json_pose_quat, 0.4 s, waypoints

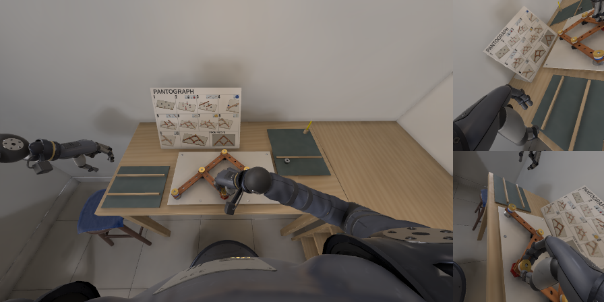R 358 -40 71, -1 0 -100, 73 68 0, 17, tips 14 32 124, 24 65 125, 5 63 124, -10 41 57, -22 41 52. L 501 412 152, 0 0 -100, -74 68 0, 41, tips 15 -19 124, 24 -75 125, 6 -75 125, -10 -40 65, -21 -39 59. Base. Head -9 53. Camera 123 -11 641, 60 -9 -80, -15 -99 0
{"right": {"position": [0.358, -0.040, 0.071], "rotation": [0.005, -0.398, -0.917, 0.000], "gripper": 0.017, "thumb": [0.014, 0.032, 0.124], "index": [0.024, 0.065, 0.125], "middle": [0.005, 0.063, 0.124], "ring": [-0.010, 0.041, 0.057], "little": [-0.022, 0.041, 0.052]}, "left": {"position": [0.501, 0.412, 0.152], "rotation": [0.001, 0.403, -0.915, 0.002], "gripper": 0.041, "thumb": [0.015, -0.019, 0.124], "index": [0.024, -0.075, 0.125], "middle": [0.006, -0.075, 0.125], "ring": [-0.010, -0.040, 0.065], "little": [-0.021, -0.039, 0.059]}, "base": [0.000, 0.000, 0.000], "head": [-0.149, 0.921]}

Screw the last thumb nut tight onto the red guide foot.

{"right": {"position": [0.357, -0.038, 0.071], "rotation": [0.003, -0.750, -0.661, 0.000], "gripper": 0.002, "thumb": [0.018, 0.050, 0.118], "index": [0.023, 0.055, 0.122], "middle": [0.005, 0.055, 0.121], "ring": [-0.010, 0.044, 0.055], "little": [-0.022, 0.042, 0.051]}, "left": {"position": [0.501, 0.413, 0.152]}}
